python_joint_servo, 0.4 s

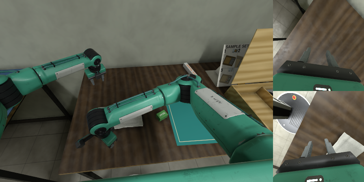R joints 70 3 -100 108 67 -86 -26, 356 112 78, 0 0 -100, 72 69 0, 44. L joints 78 27 -91 72 70 -78 77, 741 191 117, 18 10 -98, 49 -87 0, 55. Torso joints 699. Base. Head -6 49. Camera 135 -1 687, 65 -7 -75, -10 -100 0
right.servo_j([1.221, 0.048, -1.742, 1.886, 1.174, -1.507, -0.453])
right.gripper.move(0.044)
left.servo_j([1.367, 0.468, -1.583, 1.254, 1.214, -1.365, 1.344])
left.gripper.move(0.055)
torso.move(0.699)
base.move(0.000, 0.000, 0.000)
head.move(-0.099, 0.848)

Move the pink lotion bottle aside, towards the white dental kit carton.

right.servo_j([1.221, 0.049, -1.742, 1.888, 1.173, -1.507, -0.452])
left.servo_j([1.368, 0.467, -1.584, 1.255, 1.213, -1.366, 1.345])
base.move(-0.004, -0.079, 0.001)
